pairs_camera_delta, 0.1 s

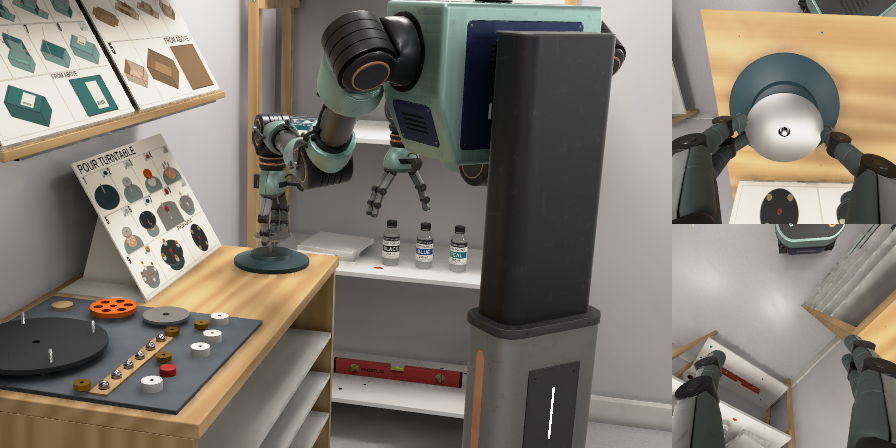R 150 -39 2136, -3 97 25, -88 9 -46, 126, tips 0 -75 146, 12 74 147, -12 74 147. L -144 21 2021, -3 97 25, -24 23 -94, 75, tips 0 48 145, 12 -44 146, -12 -44 146. Base. Camera 595, 3 -97 -25

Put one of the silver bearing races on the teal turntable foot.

R: position x=+0 y=+0 z=+0 rotation rx=+0.1 ry=+0.0 rz=+0.0 | L: position x=+0 y=+17 z=+4 grip=-15 thumb thumb_x=+0 thumb_y=-29 thumb_z=-5 index index_x=+0 index_y=+24 index_z=-3 middle middle_x=+0 middle_y=+23 middle_z=-3
